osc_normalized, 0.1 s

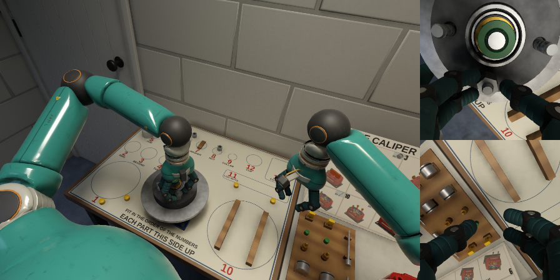R 423 -267 211, 0 0 -100, 55 84 0, 28, tips 0 -23 145, 12 22 146, -12 22 146. L 360 32 133, 0 1 -100, 78 -62 -1, 21, tips 0 19 145, 12 -18 147, -12 -19 146. Base. Camera 24 -195 710, 68 28 -67, 42 -91 5

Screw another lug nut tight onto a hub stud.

[0.000, 0.000, 0.000, 0.000, 0.000, 0.000, 0.55, 0.000, 0.000, 0.000, 0.000, 0.000, 0.000, 0.000, 0.000, 0.000, 0.004, 0.006, -0.001, 0.003, -0.007, 0.367, 0.81, 0.000, 0.000, 0.000, 0.000, 0.000, 0.000, 0.000, 0.008, 0.001, 0.000, 0.000, 0.000]
